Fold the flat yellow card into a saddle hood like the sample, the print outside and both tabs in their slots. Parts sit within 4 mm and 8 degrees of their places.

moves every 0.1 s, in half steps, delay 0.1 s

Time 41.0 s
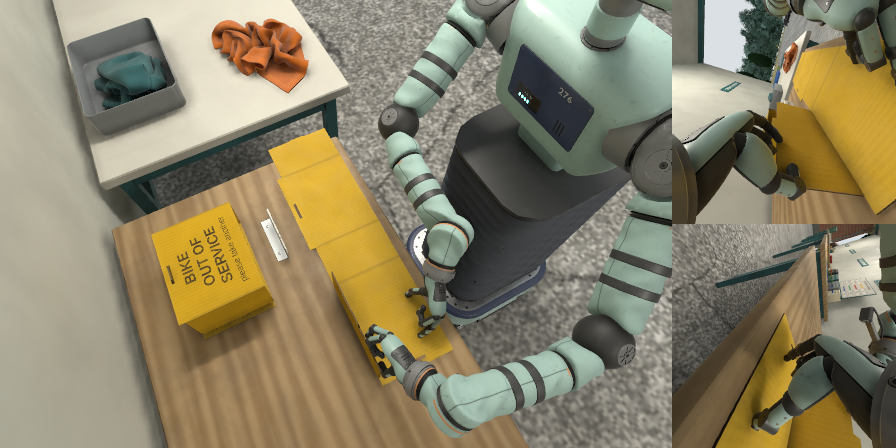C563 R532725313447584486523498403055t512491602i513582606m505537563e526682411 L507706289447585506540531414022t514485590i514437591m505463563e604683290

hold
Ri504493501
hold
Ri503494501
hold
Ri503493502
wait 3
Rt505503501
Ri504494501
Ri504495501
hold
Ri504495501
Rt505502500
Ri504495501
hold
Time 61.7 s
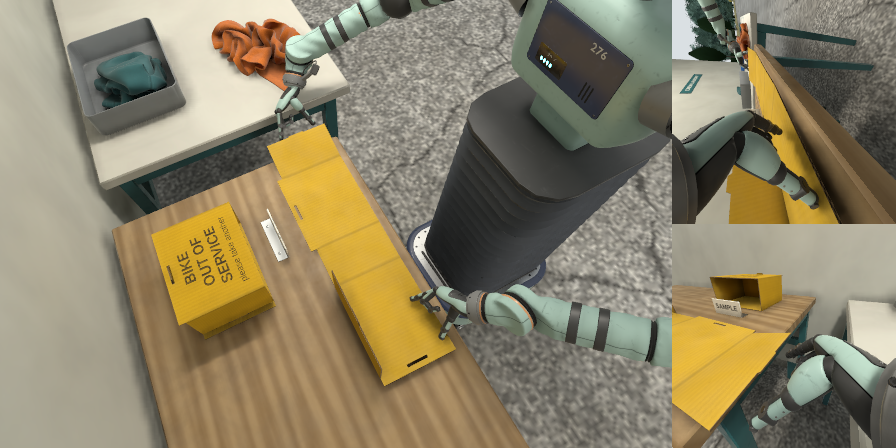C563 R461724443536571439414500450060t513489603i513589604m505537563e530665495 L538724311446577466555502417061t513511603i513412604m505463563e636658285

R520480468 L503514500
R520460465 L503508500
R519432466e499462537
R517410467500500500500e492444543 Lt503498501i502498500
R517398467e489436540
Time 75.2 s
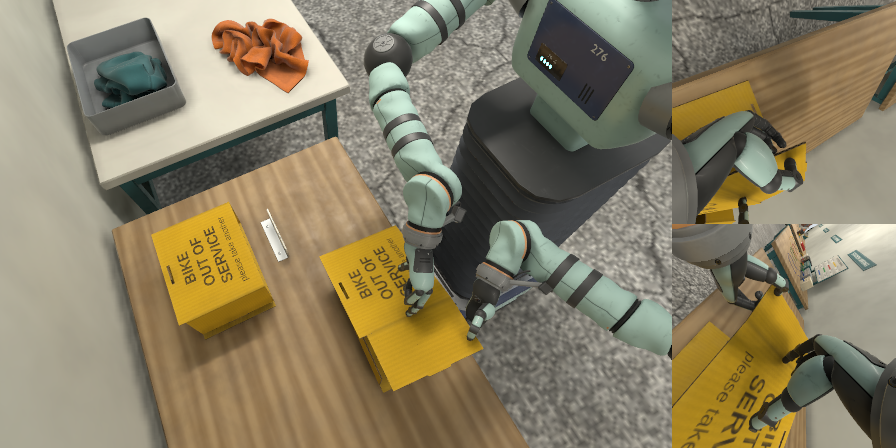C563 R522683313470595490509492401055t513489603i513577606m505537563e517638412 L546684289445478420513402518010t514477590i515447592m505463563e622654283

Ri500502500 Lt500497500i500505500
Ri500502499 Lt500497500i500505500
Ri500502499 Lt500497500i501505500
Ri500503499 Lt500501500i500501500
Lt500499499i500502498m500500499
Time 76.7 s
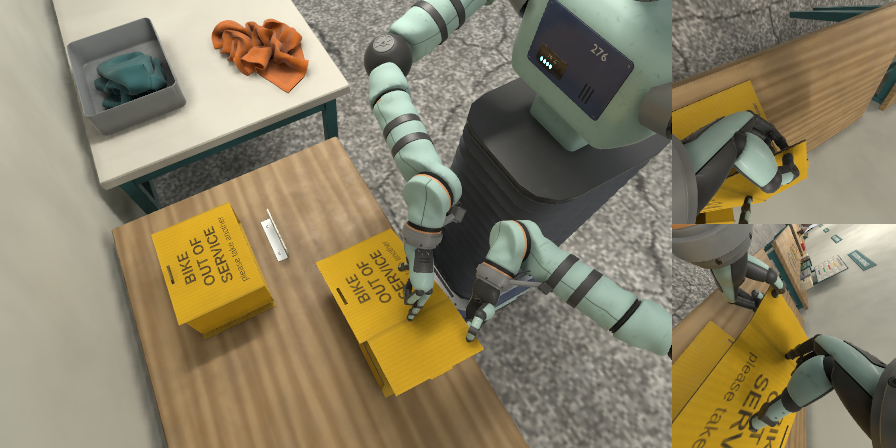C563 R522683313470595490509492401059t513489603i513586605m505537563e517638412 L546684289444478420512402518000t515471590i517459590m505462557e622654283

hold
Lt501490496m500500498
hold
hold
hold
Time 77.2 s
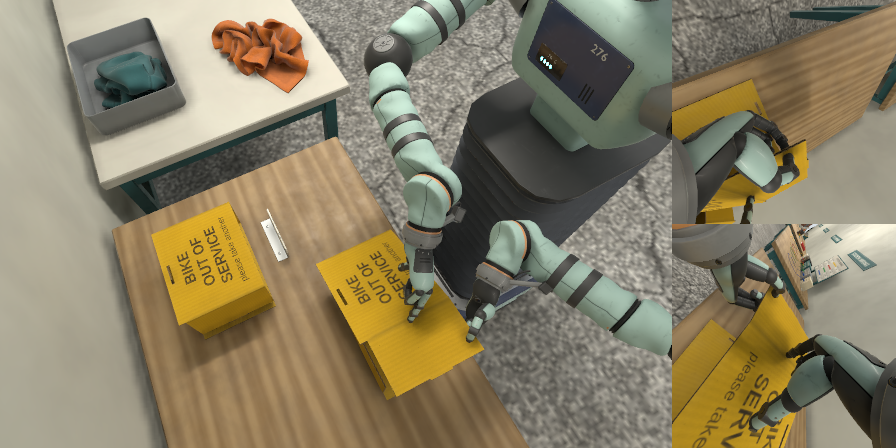C563 R522683313470595490509492401060t513489603i513589604m505537563e517638412 L546684289445478420512402518000t515471590i517459590m505461556e622654283

R499486506
R502476514
R508478548500498503500
R520486580499498506500
R536498590499498508500
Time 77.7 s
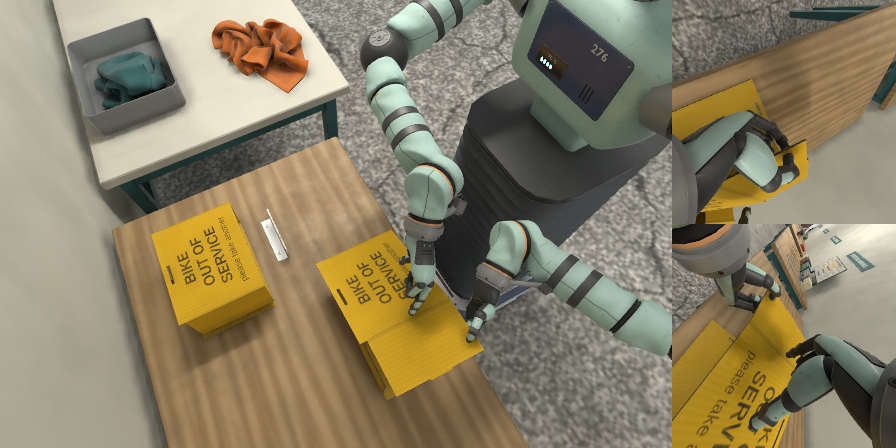C563 R523680317469594489509492401061t513489603i513589604m505537563e514637416 L546684289444478420513402518000t515471590i517459590m505461555e622654283

R549508587500496513500
R555518582502496514500
R556530576501496517500
R548554551501494520500e509538514
R538578523501492523500e522546495
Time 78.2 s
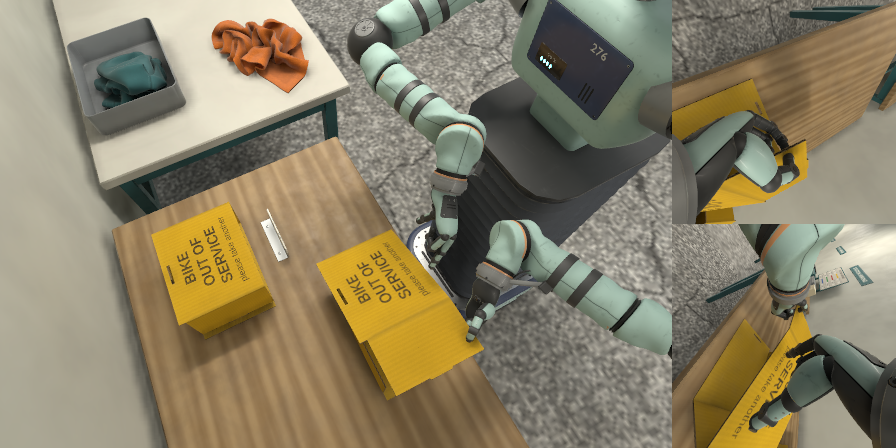C563 R535684339458590487513492401061t513489603i513589604m505537563e510643429 L546684289444478420513402518000t515471590i517459590m505461555e622653283

R528590500502492524500
R518592485501494523500
R511590475499494521500
R503588469500494518500e538532468
R483574457500494513500
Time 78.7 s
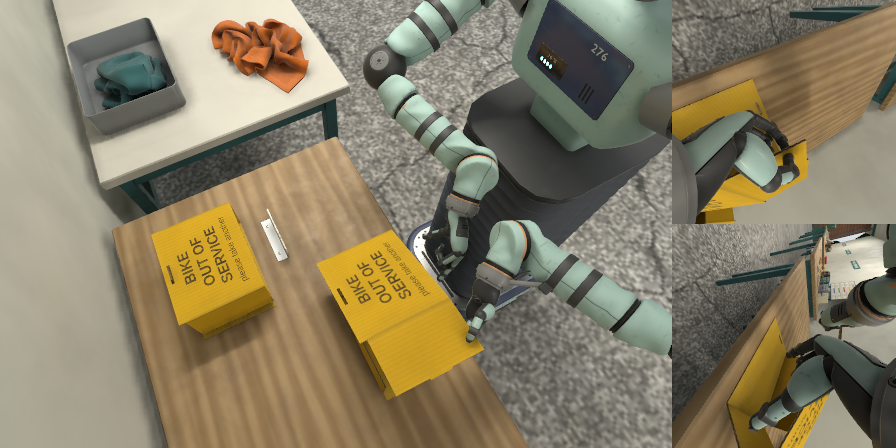C563 R541707338440579485521497402061t513489603i513589604m505537563e518657425 L546684289445478420512402518000t515471590i517459590m505461555e622653283

R464558444499496508500
R452544439
R451534444
R463528465
R480522485
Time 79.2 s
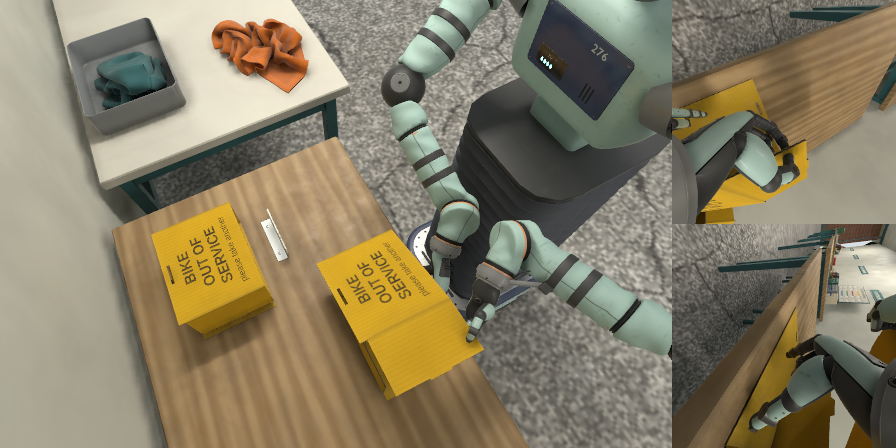C563 R531724323435574484523499403061t513489603i513589604m505537563e527659414 L546684289445478420512402518000t515471590i517459590m505461555e622654283

R493510498
R495506504500500500500
R494506502
Rt504502501
Rt505503502i503499501 L501500502503500500500
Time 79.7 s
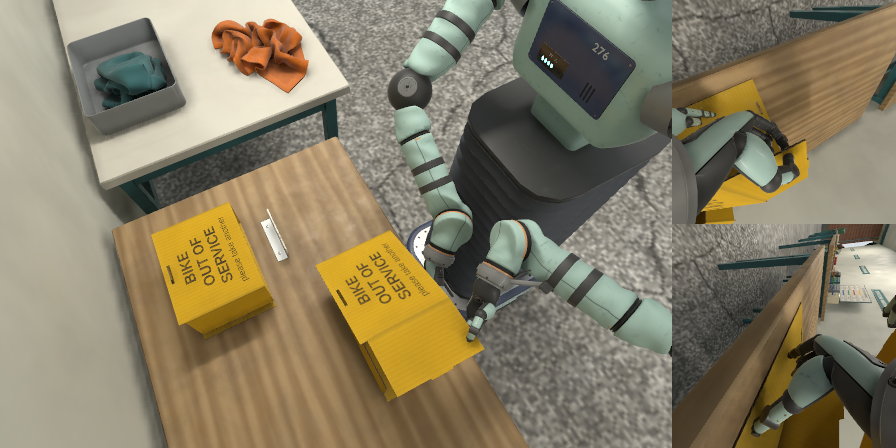C563 R530727321435574483524499403063t510488602i511590603m505537563e529660413 L546684289445478420513402518000t515471590i517459590m505461555e622653283

Rt506503502 L505508496514500507500
R494504502i504499501 L506518492526500512500
Rt507504502 L508522488531502516500
Rt507504502i504499501 L510522487533502517500e528466484
Rt507504502 L510522487534500516500t502490495
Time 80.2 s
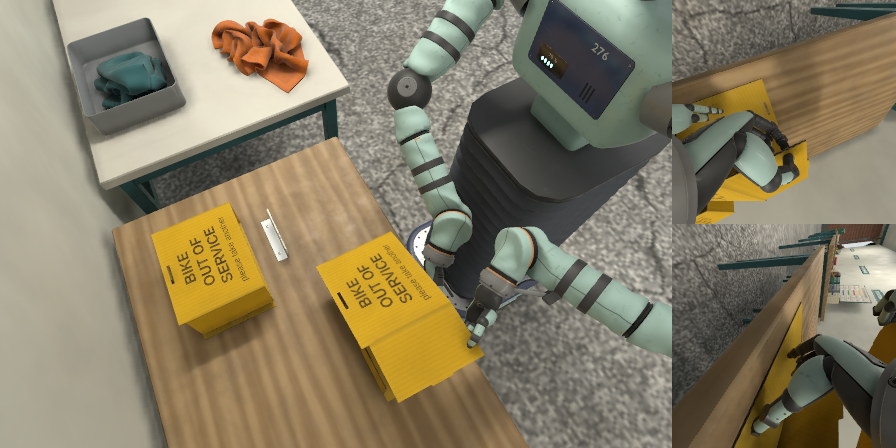C563 R529726321435574483524499403062t510488602i511590603m505537563e529660413 L547688287446487417520402502000t515471591i517459590m505461555e626650281

Rt508505502i505498501 L507522486534500516500
L508522485535500517500
Rt508505502 L508520485535502517500
Rt508505502 L510522487534502516500
Rt509505502i504497502 L508522488534500516500t503490495m500501499
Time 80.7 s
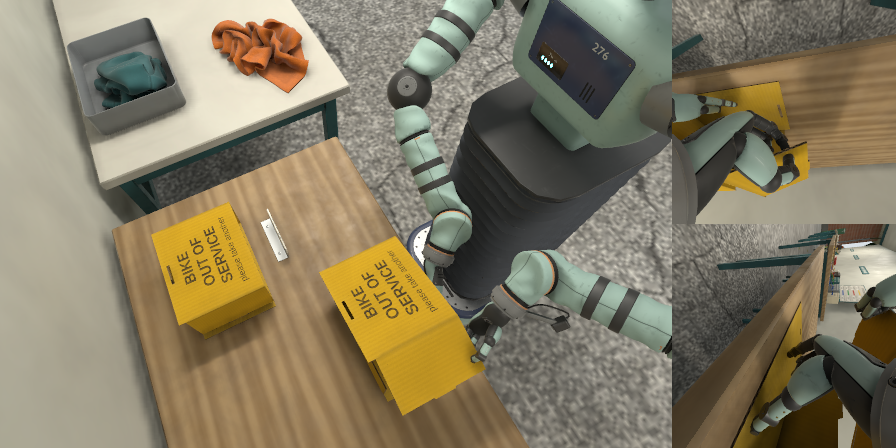C563 R529726321434574483524499403062t511488603i512590603m505537563e529659413 L549695283446505416535411473000t515471591i517460590m505460555e634643279

L505522491534500516500
Rt509506502i504496502 L503522495535502517500
L502522499535502517500
Rt510506502 L498522504535500517500
L496522508534500516500
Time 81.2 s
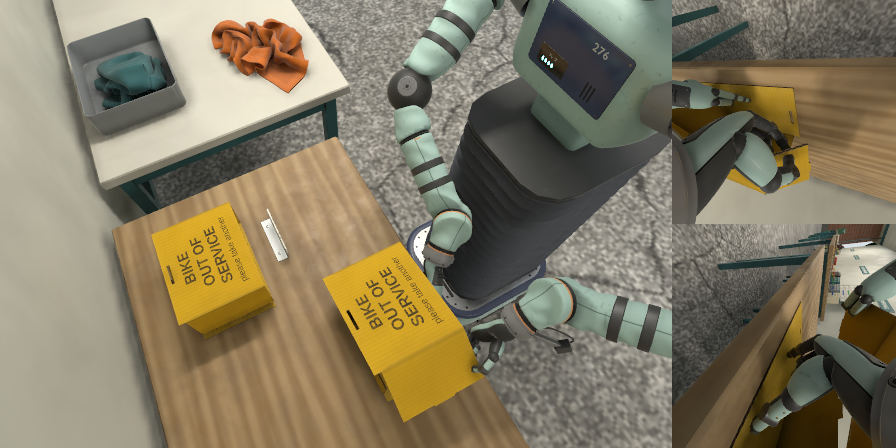C563 R529726321434574483524499403062t511488603i513590603m505537563e529659413 L550702281444522420548430447000t515472591i517460590m505460555e642640278

L495522512534502516500
Rt510507503i504496502 L494524515534502516500
L493524516534500516500
Rt511508503 L493524516534500516500
L493524516534502519500
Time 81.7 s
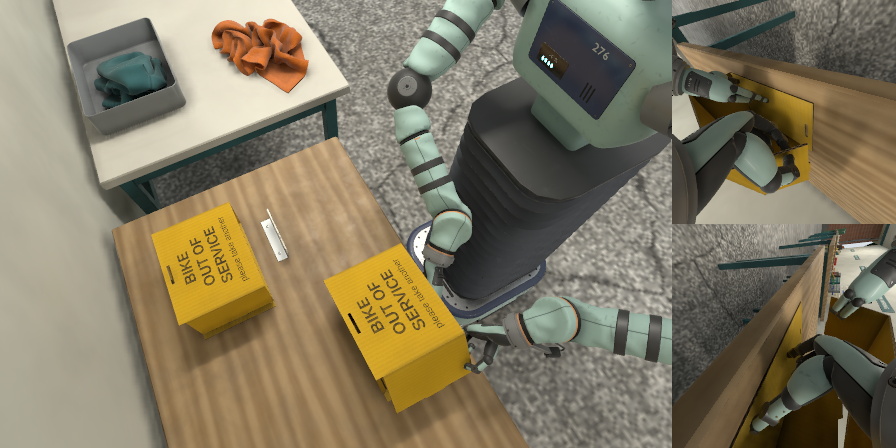C563 R529726321434574483524499403062t512488603i513590604m505537563e529659413 L548710284440537430556458429000t515472591i517460590m505460555e647646281

Ri505495502 L491526518534502519500
L491528518533500517500
L491528518531500516500t503489494m500501499
Ri504495502 L493524514527500514500m500501499
L496514508515500508500m500501498
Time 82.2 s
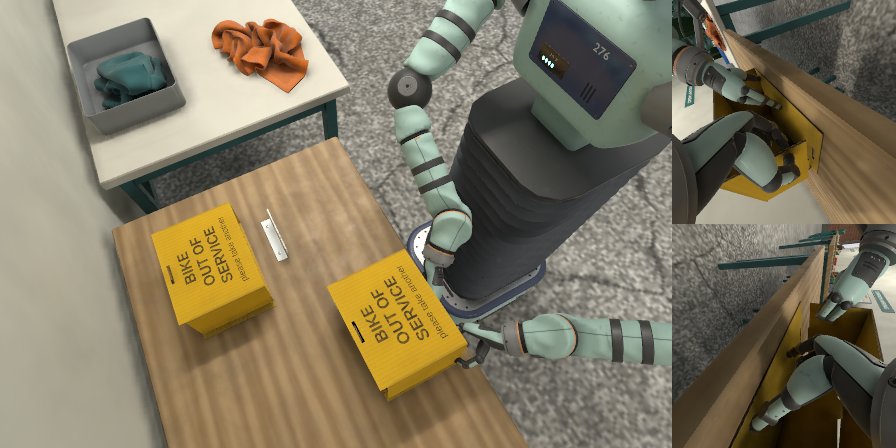C563 R529726321434574483524499403062t512489603i513590604m505537563e529659413 L546718289432547443560491421000t515472591i517460590m505461554e652660289

Rt511509502
Ri504494502
L500496503500500500500
L500498503
Rt511510503 L500500500
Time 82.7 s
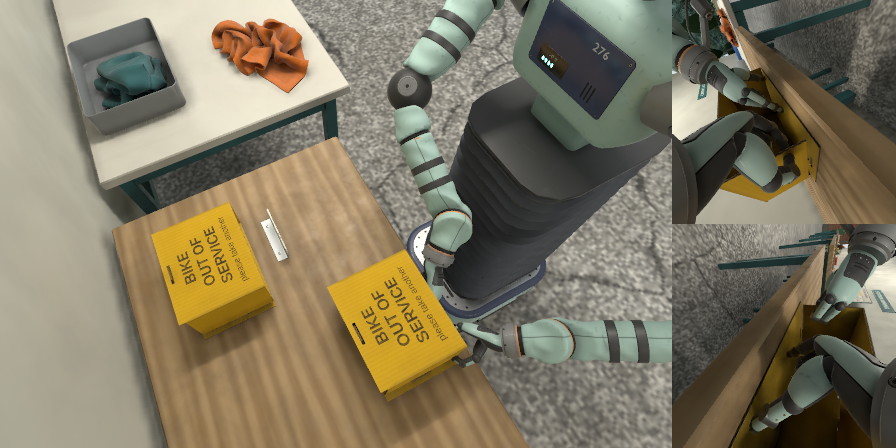C563 R529726321434574483524499403062t512488603i513590603m505537563e529659412 L545720290431549447560498420000t516472591i517460590m505461554e653664292

Ri504493502 L500504500
L500504500
L501504502
Rt511510503 L501506502
Ri503491503 L501506502
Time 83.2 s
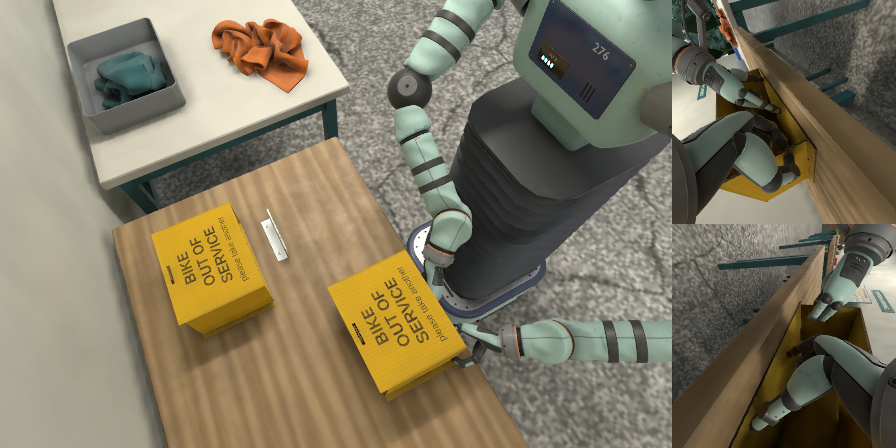C563 R529726321434574483524499403062t512489603i513590603m505537563e529659412 L546722290431549447560498420000t516472591i517460590m505461554e653665292

Ri503490503
Rt511510503i503488504
Ri503487504
Ri504486504
Ri504486503
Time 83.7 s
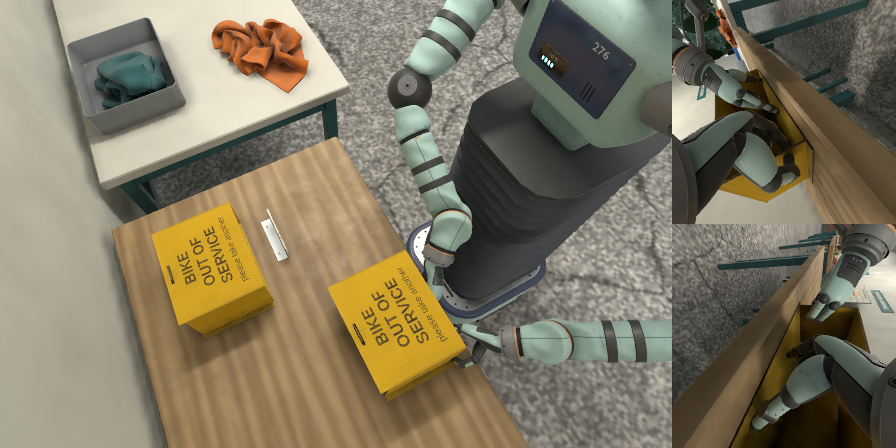C563 R529726321434574483524499403060t513489603i513588604m505537563e529659412 L546722290431548447560498420000t515472590i517460590m505461553e653665293

Ri504486503
hold
Rt511510502
hold
Rt511511502
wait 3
